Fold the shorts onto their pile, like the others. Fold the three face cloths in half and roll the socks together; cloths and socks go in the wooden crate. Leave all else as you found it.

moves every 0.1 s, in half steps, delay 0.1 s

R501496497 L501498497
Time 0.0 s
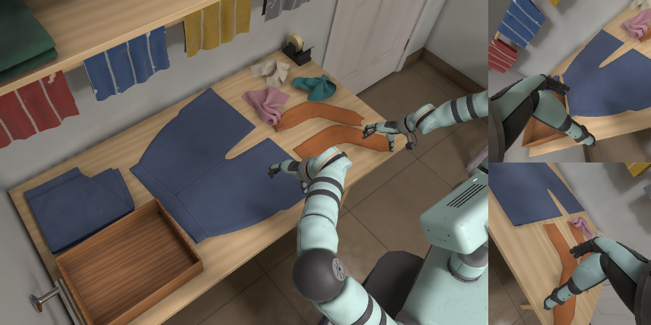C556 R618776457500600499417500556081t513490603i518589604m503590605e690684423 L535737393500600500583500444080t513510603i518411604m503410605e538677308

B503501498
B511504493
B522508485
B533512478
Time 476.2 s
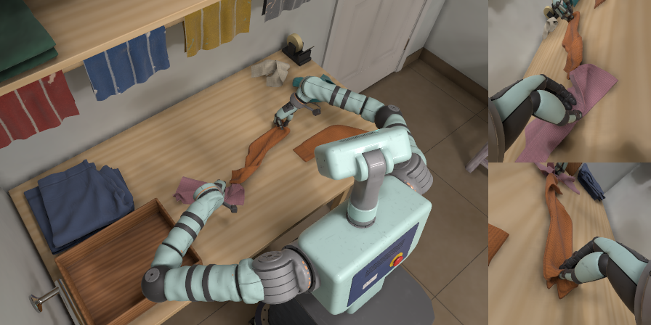C556 R542808499500600500404500472000t512533605i518542605m504542605e626761470 L485810421501600502487502401010t513472605i517449605m503449605e452760329

R508496507
R507496505502502499500 Li500501500m500498500
hold
hold
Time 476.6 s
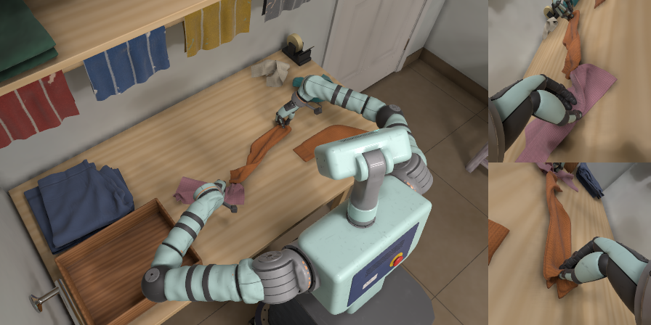C556 R543808501500600501403500474000t512533605i518542605m504542605e627760470 L485810421501600502487502401010t513472605i518449605m503449605e452760329

Lm500499501
Li500501501
R499500498t505534481i497479488m501491494
R499502498t503516492i499496497m500502498
R502504499t501492499i500514501m500512500
Rt501482500i500521500m500520501
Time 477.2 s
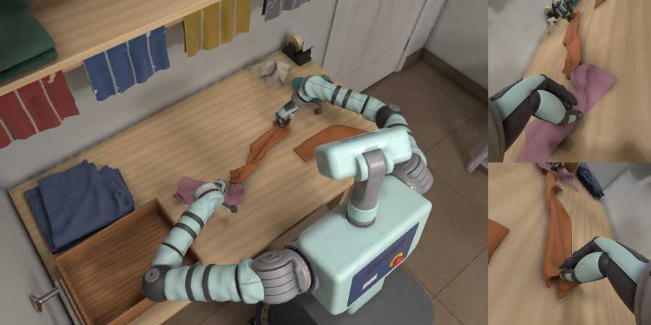C556 R543808501500600501404500474000t512533605i518542605m504543605e626761470 L485810421501600502487502401010t513472605i518450606m503449605e452760329

Rt501478500i499521499m500520500 Li500500499
Rt500486500i499513499m500512500
Rt500495500i500504500m500504500
hold
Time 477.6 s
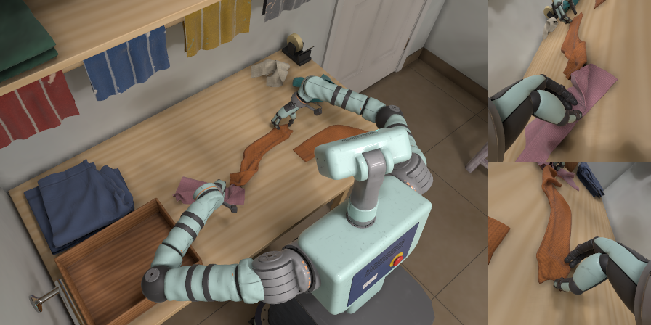C556 R543809501500600501404500474036t513515604i517564605m504564605e626761470 L485810421501600502487502401010t513472605i518450605m503449605e452760329

Rm500499500
Lm500499501
hold
R499486498
R498464496498502501500
R498448492498504501500
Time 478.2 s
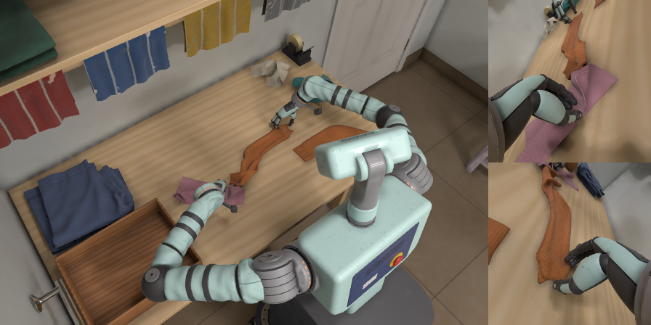C556 R543808501500600501403500474037t513515605i518564605m504564605e626760470 L485810421501600502487502401010t513472605i518450605m503450605e452760329

R496446488500504500500
R490454485500508500500 Li500500501
R483468480498514501500
R475478470498518501500
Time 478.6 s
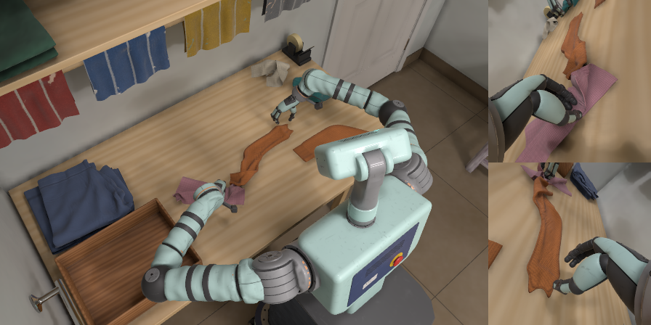C556 R542797499500600500402500478037t513515605i518564605m504564605e628755472 L485810421501600502487502401010t513472605i518449605m503449605e452760329

R465482459500520500500 Lm500498501
R453484448500522500500
R441486438501522502500 Li500499500
R434488430501524502500
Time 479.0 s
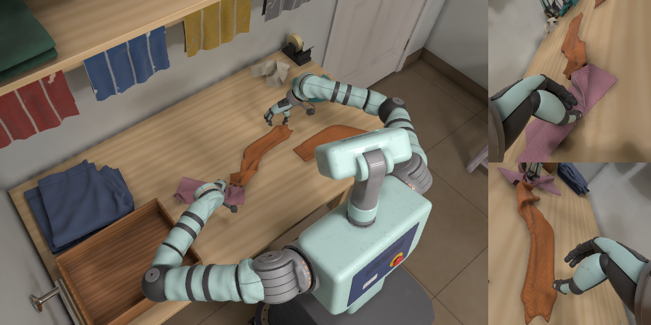C556 R534794491500600500400500493037t513515605i518564605m504564605e626753473 L485810421501600502487502401010t513472605i518450606m503449605e452760329

R432488425500526500500
R433490427498524501500
R437494431499524503500 Li500499500
R442498433500526500500 Li500499499
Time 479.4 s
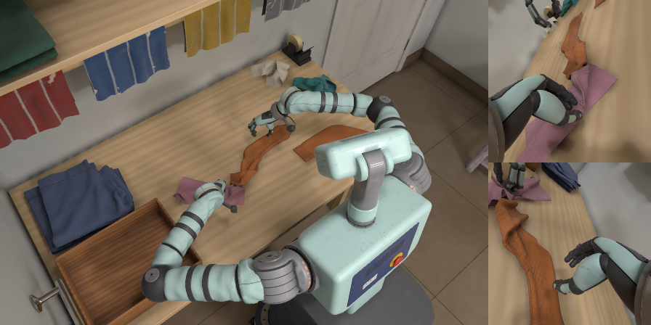C556 R519792475500600500401500512037t513515605i518564605m504564605e615753473 L485810421501600502487502401010t513472605i518449606m503449605e452760329

R446502431500526500500
R448508435501524502500
R453514441499524503500
R461516451498522501500
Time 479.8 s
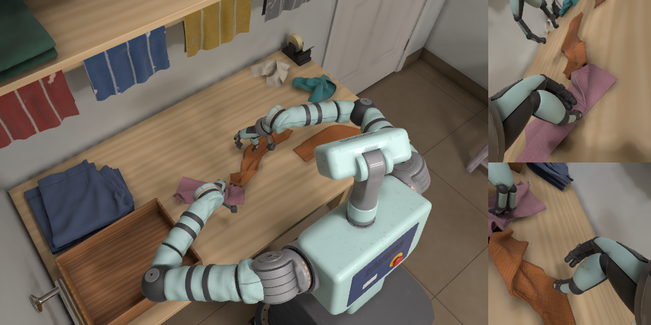C556 R506793461500600501405500531037t513515605i518564605m504564605e601754471 L485810421501600502487502401010t513472605i518449605m504449605e452760329

R471518461500520500500 Li500500501
R479524473500516500500 Li500501501
R486532482500508500500
R494530489500504500500
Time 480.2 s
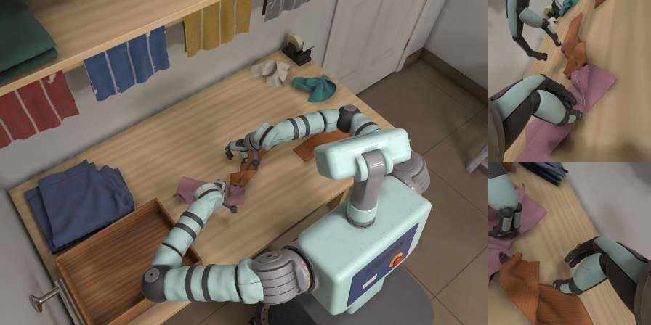C556 R498798452500600500411500545037t513515605i518564605m504564605e590758466 L485810421501600502487502401010t513472605i518449605m504449605e452760329

R500514496
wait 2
Lm500499500
hold
Li500500499
hold
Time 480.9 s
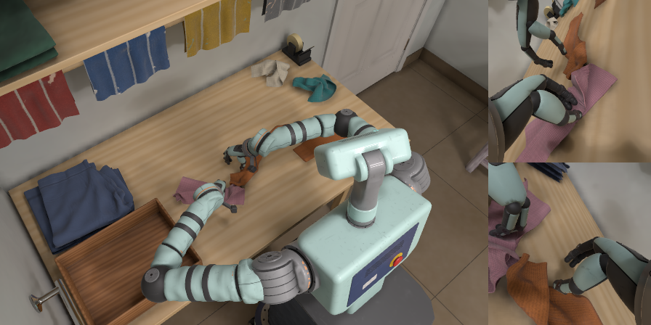C556 R497803451500600500412500547037t513515605i518564605m504564605e589760465 L485810421501600502487502401010t513472605i518449605m504449605e452760329

hold
Lm500499501
hold
Rt500503500i500497500m500498500
R500502491501504502500t500504500m500499500
R499508480501508502500t501514497i500491498m500496499 Li500501501
R499514480500512500500t500502500i500498500m500499500
R499518485500512500500t499498500i500501500m500499500
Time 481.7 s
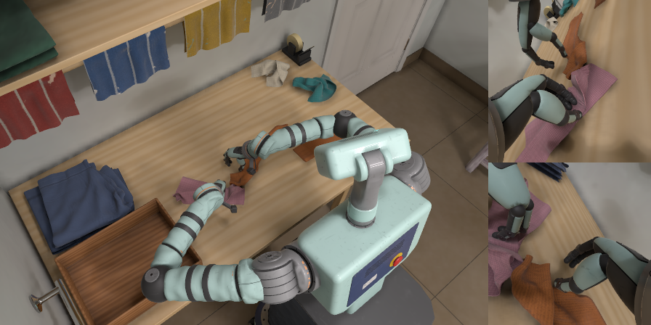C556 R497804449499600500413499549029t513520604i518560605m504562605e588761464 L485810421501600502487502401010t513472605i518449605m504449605e452760329

R503520492500510500500
R503520496500508500500
R502512499500506500500
hold
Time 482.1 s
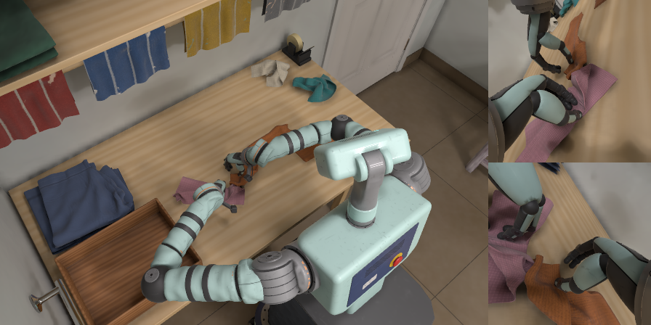C556 R497809447500600500417500556030t513518604i518560605m504561605e586765462 L485810421501600502487502401010t513472605i518450606m504449605e452760329

R502498499 Li500500499
hold
Lm499500501
R502502499
R502506499
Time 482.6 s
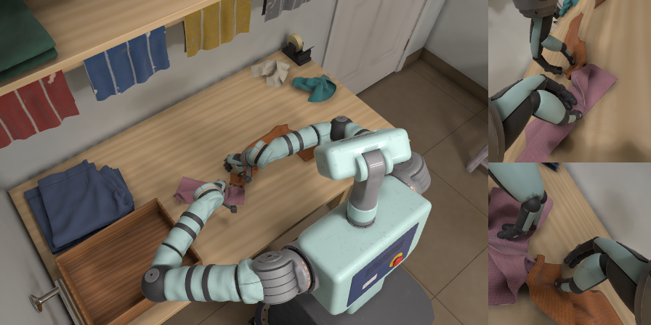C556 R497809447500600500418500557030t513518604i518561605m504561605e586765462 L485810421501600502487502401010t513472605i518449605m503450605e452760329

R502506499
Lm500499500
R502502499
hold
Li500500501
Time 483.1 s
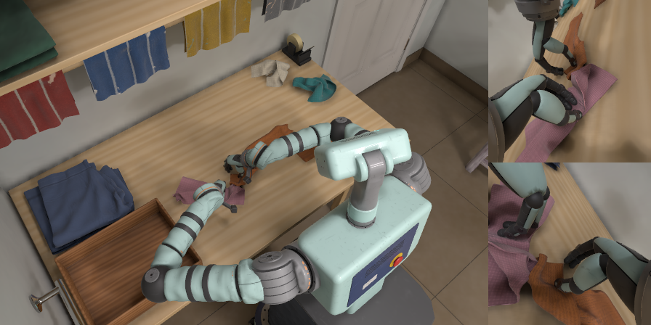C556 R497811447500600500418500557030t512518604i518561605m504561605e586766461 L485810421501600502487502401010t513472605i518449605m503449605e452760329

Lm501499501
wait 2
R503500501t501502500i500499500m500498500 Lm500499500
Rt500504500i500496500m500496500
Rm500496500
R502500499t500504500i500496500m500496500
Rt500504500i500496500m500496500
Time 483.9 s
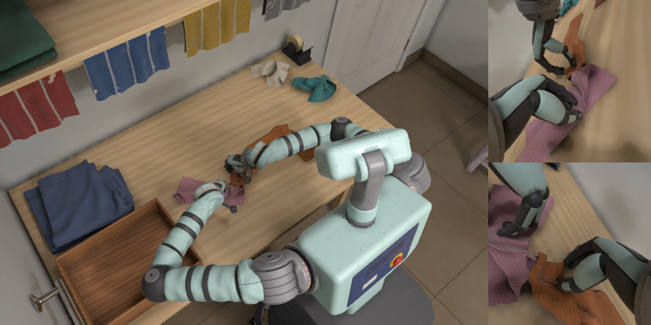C556 R497810447500600500418500557025t513520604i518557605m504557605e586766461 L485810421501600502487502401010t513472605i518450606m504449605e452760329

Rt500504500i500496500m500496500 Li499499499
R502498499t500504500i500496500m500496500
Rt500504500i500496500m500496500
Rt500504500i500496500m500496500
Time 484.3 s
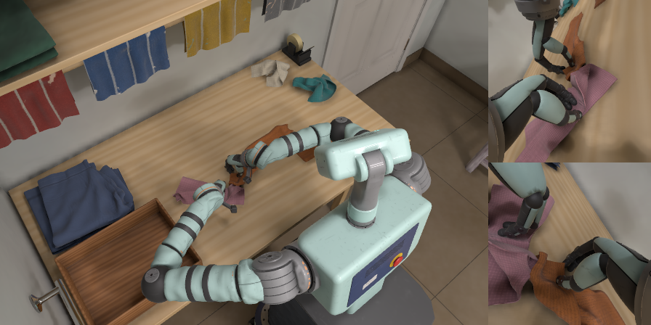C556 R497810447500600500418500557016t512524604i518553605m504553605e586766461 L485810421501600502487502401010t513472605i517449605m504449605e452760329

R502500499t500504500i500495500m500495500
Rt500504500i500495500m500495500 Li501500501
Rt500505500i500495500m500495500
Rt500505500i500495500m500495500
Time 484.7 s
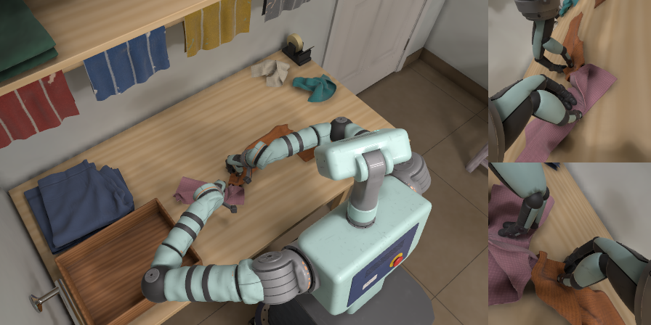C556 R497810447500600500418500557007t512527605i518547605m504547605e586766461 L485810421501600502487502401010t513472605i517449605m504449605e452760329

R503498501t500505500i500495500m500495500 Lm499500501
Rt500505500i500494499m500495500
R502500499t500506500i500494498m500495500
Rt500507500m500496500
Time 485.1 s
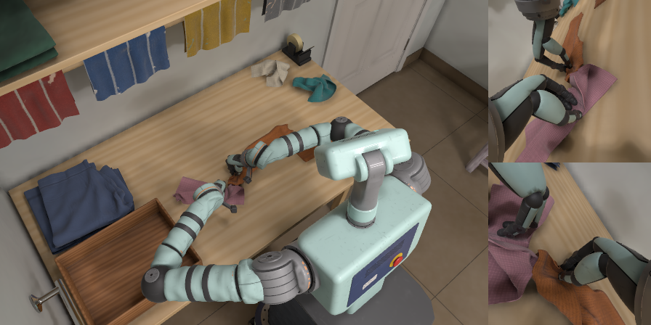C556 R497810447500600500418500557000t512531605i518543606m504541605e586766461 L485810421501600502487502401010t513472605i518450605m503449605e452760329

Rt501507498i499495498m500498499 Lm500499501
R503500501t503521491i497486494m501493496
Rt505532482i496478488m501489493
Rt505537479i495476486m501488493
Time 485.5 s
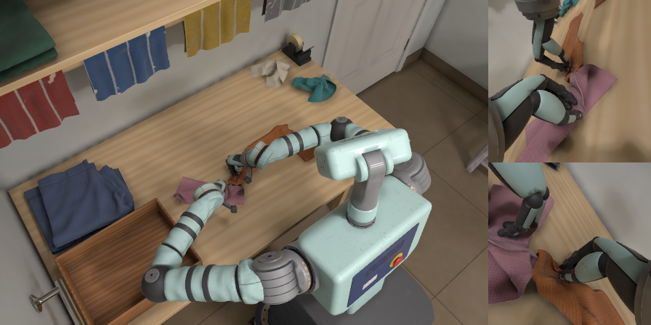C556 R497810447500600500418500557000t512532605i519541605m505539605e586766461 L485810421501600502487502401010t513472605i518450605m503449606e452760329

R502498499t505536479 Li500499500
Lm501499500
Rt507532481
Li500499500
hold
Ri495477486
hold
R502488499500498500500
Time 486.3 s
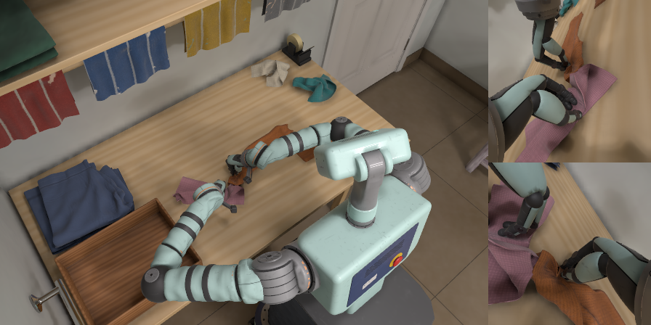C556 R497810447500600500418500557000t511536604i519540605m504536604e586766461 L485810421501600502487502401010t513472605i518449605m504449605e452760329

R504478500500496500500
R506472499500494500500 Lm499499501
R507468496500494500500
R508468494500492500500
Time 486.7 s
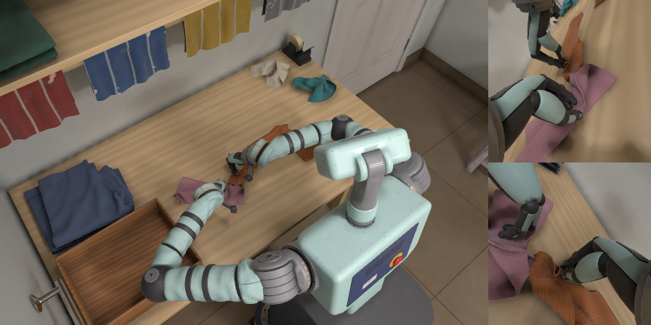C556 R497807447500600500416500555000t511536604i519539605m503536604e587764462 L485810421501600502487502401010t513472605i518449605m504449605e452760329

R512470494500490500500
R516472492499490498500
R518474486499488498500
R521476484500488500500
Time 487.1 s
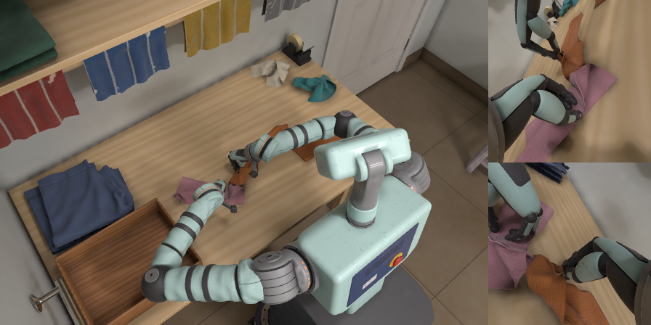C556 R500801445500600500413500549000t511539603i519539605m503537604e589761465 L485810421501600502487502401010t513472605i518449605m503449605e452760329

R522480482500488500500
R520486483500490500500
R519488485500492500500
R513492491500494500500 Lm500499501
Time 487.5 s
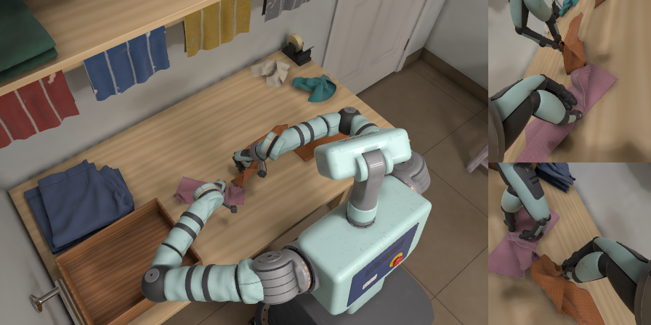C556 R504797442500600500409500541000t511539603i519540605m503537604e592759467 L485810421501600502487502401010t513472605i518449605m503449605e452760329

hold
R502498499
Lm501499500
Li500500501
hold
R505498497500498500500
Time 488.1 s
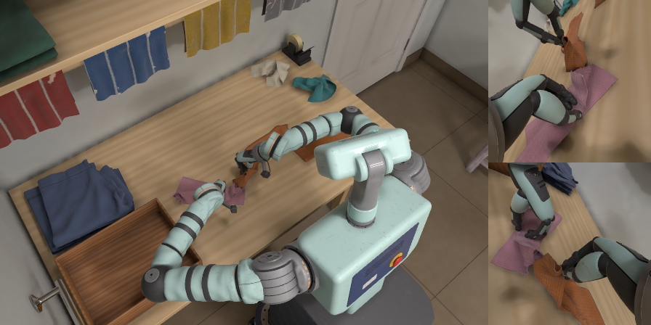C556 R505796441500600500408500538000t511539603i519540605m503537604e593759467 L485810421501600502487502401010t513472605i518449605m504449605e452760329

R509498495 Lm500499501
R511498494500496500500
R511498492 Li500499500m499499501
R511498492500496500500
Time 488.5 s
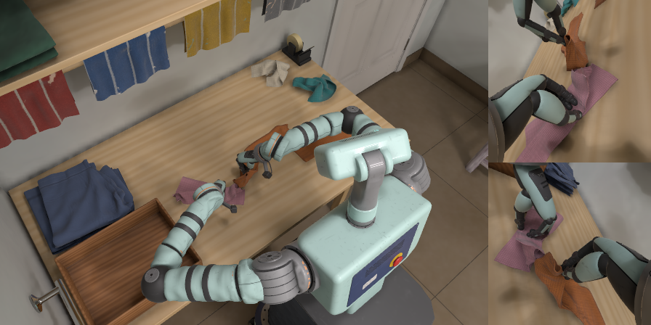C556 R507796440500600500407500537000t511539603i519540605m503537604e594759467 L485810421501600502487502401010t513472605i518450606m504449605e452760329

R512500494500494500500
R511500494
R511498494500496500500 Lm500499500
R511498494500496500500 Li500499499
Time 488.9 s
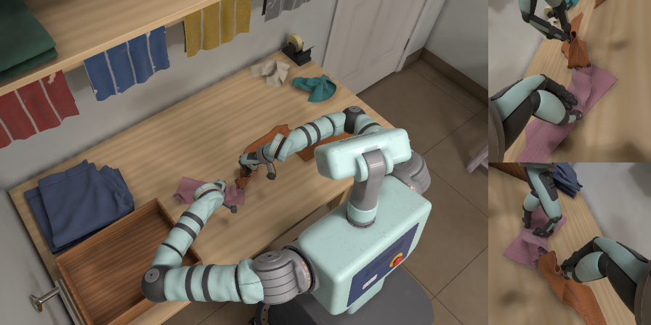C556 R509797438500600500406500534000t511539603i519540605m503537604e595760468 L485810421501600502487502401010t513472605i518450606m503449605e452760329

R510500493500496500500
R511500492497494499500
R511500492
R511500494500496500500 Lm500499501
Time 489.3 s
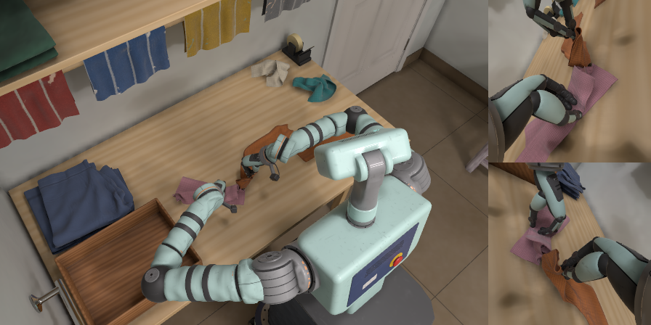C556 R511797437500600500405500530000t511539603i519540605m503537604e597760468 L485810421501600502487502401010t513472605i518449605m503449605e452760329

R511502494500496500500 Li501499501
R511502494500496500500 Lt499500500
R511500494500494500500
R510500493500494500500
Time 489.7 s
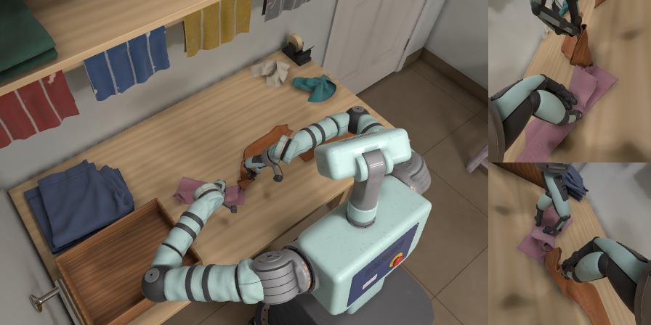C556 R513798436500600499404500527000t511539603i519540605m503537604e599761468 L485810421501600502487502401010t513472605i518449605m503449605e452760329

R510502493500496500500
R511502494500496500500 Li500500501
R511502494500496500500
R511504494500496500500 Li499500500
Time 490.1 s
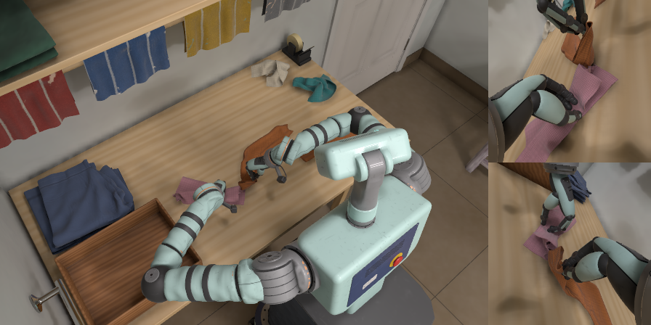C556 R515799434500600500403500523000t511540603i519540605m503537604e601761469 L485810421501600502487502401010t512472605i518449605m503449605e452760329

R511504494500496500500 Li499499500
R509502495500496500500
R508502494500496500500 Li500499500
R508504494
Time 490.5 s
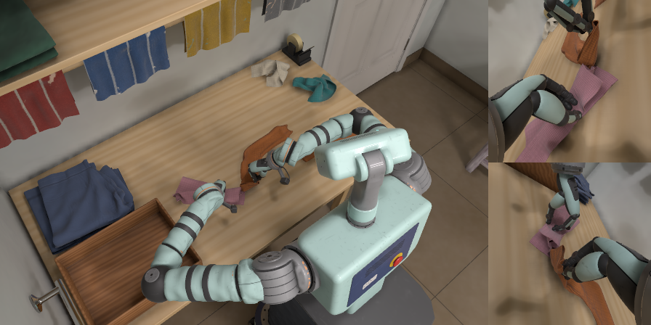C556 R517800433500600500402500520000t511540603i519540605m503537604e602762469 L485810421501600502487502401010t512472605i517450606m503449605e452760329

R509506495500496500500
R509506495500496500500
R509504495500496500500
R508504494500496500500
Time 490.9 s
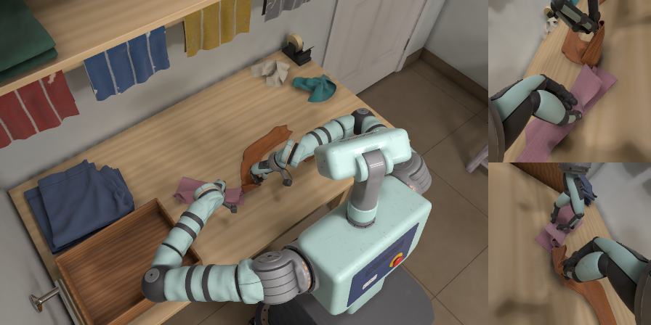C556 R518802432500600500402500518000t511540603i519540605m503537604e604763469 L485810421501600502487502401010t512472605i518449605m503449605e452760329

R508506494500496500500
R509506495500496500500
R509504495500496500500
R507504496
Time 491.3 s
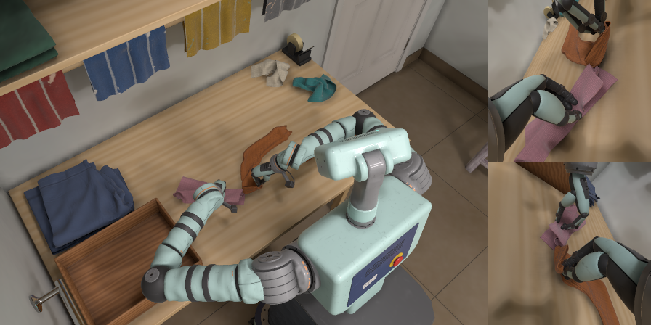C556 R520804431500600500401500515000t511540603i519540605m503537604e605764468 L485810421501600502487502401010t512472605i518449605m503449605e452760329

R505504497500498500500
hold
hold
hold
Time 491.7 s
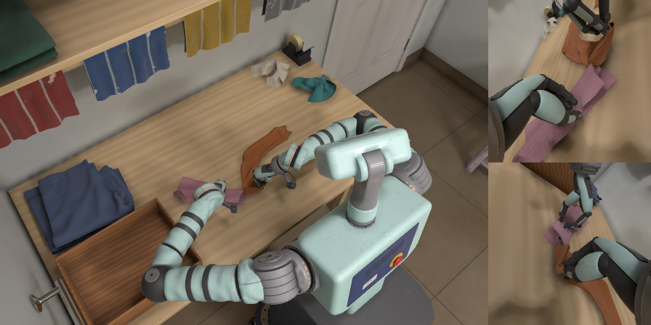C556 R520805431500600500401500513000t511540603i519540605m503537604e606765468 L485810421501600502487502401010t512472605i518449605m503449605e452760329

hold
R503498496
R504500491
R505500488
R503500489
R503502489
